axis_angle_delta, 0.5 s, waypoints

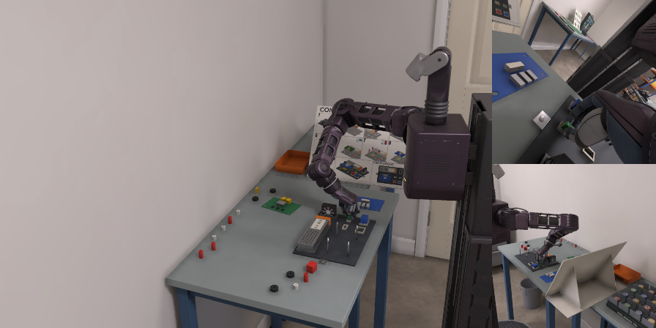R 287 -146 27, -6 0 -100, -99 16 6, 5, tips 13 30 104, 19 48 105, 5 47 106, -8 36 47, -18 35 43. Base. Camera 268 1549 992, 20 -89 -41, -98 -20 -5

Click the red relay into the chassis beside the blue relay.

position: 0.0 0.0 0.2; gripper: 3.7; thumb: 0.0 -1.5 0.0; index: 0.1 1.6 0.0; middle: 0.0 1.8 -0.1; ring: 0.0 -0.2 0.5; little: 0.1 -0.1 0.4
base: 0.0 0.0 0.0
